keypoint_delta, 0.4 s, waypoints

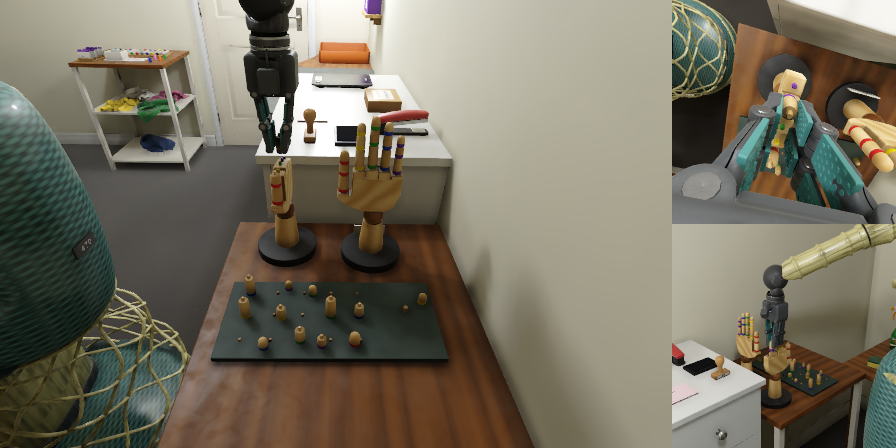R -102 252 615, 0 100 0, 100 0 -2, 14. Base. Camera 506, 1 58 81, 100 -2 0

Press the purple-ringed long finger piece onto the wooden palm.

R503501503515501501487501501 B500500500
